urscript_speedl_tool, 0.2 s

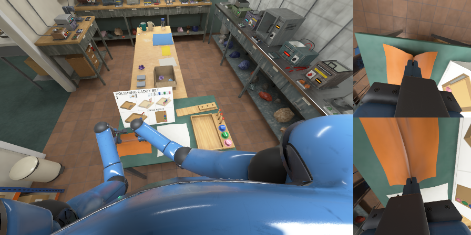R -222 802 334, -1 100 4, -8 -4 100, 3. L -411 801 313, 0 100 4, -8 -4 100, 3. Base. Head -12 57. Camera 869, 0 84 54, 100 0 0

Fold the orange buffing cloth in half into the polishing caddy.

speedl(in_tool([-0.003, 0.009, -0.200, -0.31, -0.02, -0.03]), a=5) # right
rq_move(241) # right
speedl(in_tool([0.001, 0.009, -0.198, -0.31, 0.00, -0.04]), a=5) # left
rq_move(240) # left
set_base([0.000, 0.000, 0.00])
set_head([0.00, 0.00])
